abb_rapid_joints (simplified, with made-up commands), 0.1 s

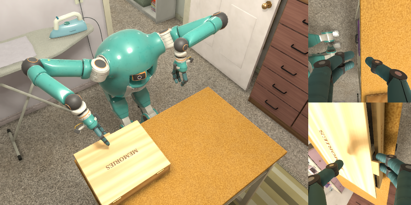R joints 103 133 -76 129 -66 46 23, 435 -393 108, 52 25 -81, -85 16 -50, 68, tips 0 -42 146, 12 40 146, -12 45 146. L joints 147 73 -86 132 -63 84 84, 362 120 145, 10 -1 -100, 99 -7 10, 22, tips 0 20 145, 12 -19 147, -12 -19 147. Torso joints 361. Base. Camera 1139 -604 1136, -55 39 -74, 58 82 0
T_ROB_R: MoveAbsJ [102.9,133.3,-76.0,129.2,-65.7,45.7,23.1], v10, fine, tool0;
T_ROB_R: g_MoveTo 67.8;
T_ROB_R: Set_thumb [0.0,-42.2,145.5];
T_ROB_R: Set_index [11.5,40.5,146.2];
T_ROB_R: Set_middle [-11.5,45.0,146.2];
T_ROB_L: MoveAbsJ [147.4,72.8,-85.9,131.6,-62.8,83.7,84.3], v10, fine, tool0;
T_ROB_L: g_MoveTo 21.9;
T_ROB_L: Set_thumb [0.0,20.2,145.4];
T_ROB_L: Set_index [11.5,-18.9,146.8];
T_ROB_L: Set_middle [-11.5,-18.7,146.7];
Set_torso [361.1];
Set_base [0.0,0.0,0.0];

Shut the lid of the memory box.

T_ROB_R: MoveAbsJ [101.2,132.9,-77.6,130.0,-67.2,43.2,23.3], v150, fine, tool0;
T_ROB_R: g_MoveTo 66.8;
T_ROB_R: Set_thumb [0.0,-42.6,145.5];
T_ROB_R: Set_index [11.5,40.9,146.2];
T_ROB_R: Set_middle [-11.5,41.2,146.7];
T_ROB_L: g_MoveTo 22.4;
T_ROB_L: Set_thumb [0.0,19.7,145.0];
T_ROB_L: Set_index [11.5,-19.2,146.9];
T_ROB_L: Set_middle [-11.5,-18.5,147.0];
